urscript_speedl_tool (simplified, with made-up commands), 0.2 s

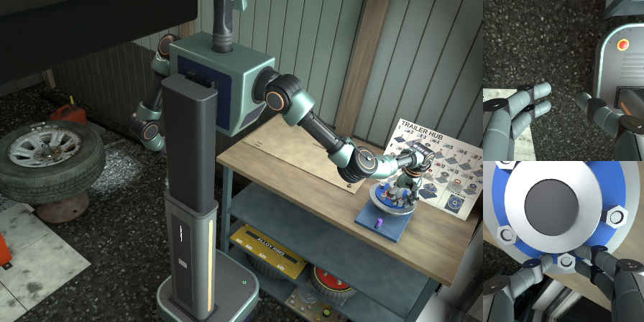R 685 1052 1123, -1 100 1, 100 1 0, 25, tips 0 -21 145, 12 20 147, -12 21 147. L -262 1368 1478, -11 99 6, 73 12 -67, 30, tips 0 24 145, 12 -23 147, -12 -23 147. Base. Camera 2028, 4 62 79, 100 -6 0

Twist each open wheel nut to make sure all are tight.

right: speedl(in_tool([0.000, 0.000, 0.000, 0.00, 0.00, 0.00]), a=5)
right: rq_move(238)
right: set_thumb([0.000, 0.048, -0.001])
right: set_index([0.000, -0.024, 0.000])
right: set_middle([0.000, -0.051, 0.000])
left: speedl(in_tool([0.000, 0.000, 0.000, 0.00, 0.00, 0.00]), a=5)
left: rq_move(195)
left: set_thumb([0.000, 0.000, 0.000])
left: set_index([0.000, 0.000, 0.000])
left: set_middle([0.000, 0.000, 0.000])
set_base([0.000, 0.000, 0.00])
